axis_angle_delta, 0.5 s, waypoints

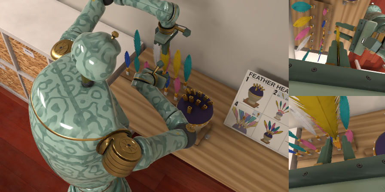R 444 180 255, 73 41 -55, 49 -87 0, 23. L 449 184 399, 0 0 -100, -88 -47 0, 3. Base. Camera -150 -782 1546, 28 55 -79, 89 -46 0

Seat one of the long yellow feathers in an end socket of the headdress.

right position: 0.1 0.0 0.0; gripper: 0.0
left position: 0.0 0.0 0.0; rotation: 0.37 -0.83 0.42 0.1; gripper: 1.6
base: 0.0 0.0 0.0
